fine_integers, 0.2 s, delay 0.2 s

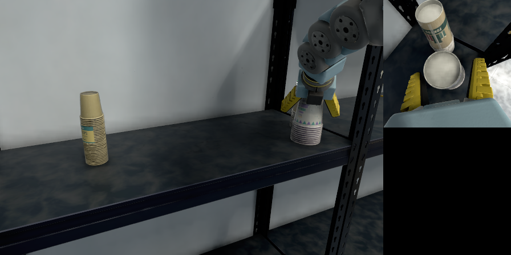R 641 -320 82, 48 -43 -76, -67 -74 0, 92. Camera 80 273 316, 85 -39 -35, -41 -91 0
64071,-31969,8155,25568,-9878,9366,9191

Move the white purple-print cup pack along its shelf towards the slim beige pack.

64052,-31966,8208,25560,-9869,9381,4794
